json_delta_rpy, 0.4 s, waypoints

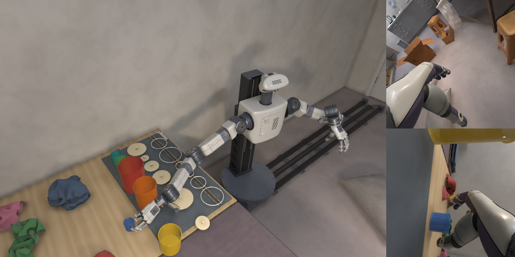R 330 -998 50, -41 -74 -53, 80 -58 19, 77, tips 15 1 125, 24 93 125, 6 93 125, -10 40 66, -21 39 60. L 440 250 117, 0 0 -100, -100 0 0, 96, tips 15 12 123, 21 -106 124, 4 -106 125, -13 -107 122, -28 -104 102. Base. Camera 1157 -1074 1253, -70 35 -62, 46 89 -2

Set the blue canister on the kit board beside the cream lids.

{"right": {"position": {"x": -6.7, "y": -6.0, "z": 1.0}, "rotation": {"roll": -1.7, "pitch": -0.4, "yaw": -2.1}, "thumb": {"thumb_x": 0.1, "thumb_y": -0.4, "thumb_z": 0.0}, "index": {"index_x": 0.0, "index_y": 0.2, "index_z": 0.0}, "middle": {"middle_x": 0.0, "middle_y": 0.2, "middle_z": 0.0}, "ring": {"ring_x": -0.1, "ring_y": 0.1, "ring_z": -0.7}, "little": {"little_x": 0.6, "little_y": 0.0, "little_z": 0.1}}, "left": {"position": {"x": -0.1, "y": 0.0, "z": -0.4}}, "base": {"forward": 0.0, "left": 0.1, "turn_left": 0.0}}
